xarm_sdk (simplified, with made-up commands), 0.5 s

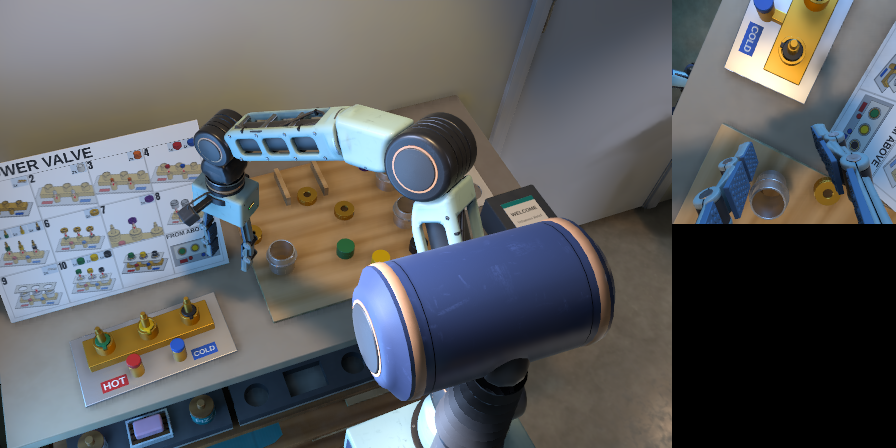R 473 237 144, -4 5 -100, 75 66 0, 59. Base. Camera -262 390 1193, 55 -27 -79, -39 -92 5
arm.set_servo_cartesian([472.8, 237.0, 144.5, 179.9, -3.6, 131.4])
arm.set_gripper_position(366)
base.move(0.0, 0.0, 0.0)

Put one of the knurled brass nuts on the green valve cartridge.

arm.set_servo_cartesian([515.5, 125.4, 140.9, 180.0, -2.3, 131.4])
base.move(-0.1, -0.1, 0.0)
